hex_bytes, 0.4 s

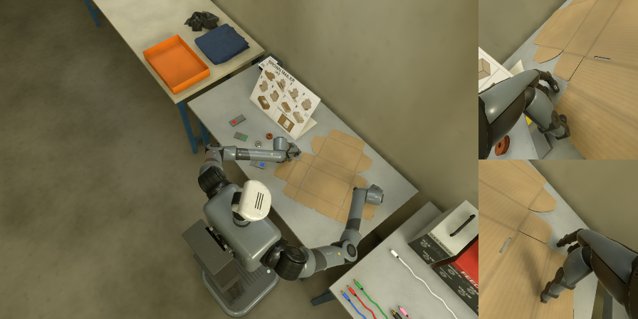R 642 1620 620, -5 100 -6, 66 8 75, 69, tips 17 -13 122, 29 102 124, 6 44 75, -13 40 67. L 244 1631 875, -10 99 -8, -81 -13 -57, 33, tips 17 -13 110, 27 -80 112, 6 -44 75, -13 -40 67. Base. Camera 2438, -3 88 47, 100 3 0

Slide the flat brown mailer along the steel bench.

8008018018008008006F08008008008007CC8108008008008008008008017FB805800800800A768008008008008008008008008008008008005608057BA
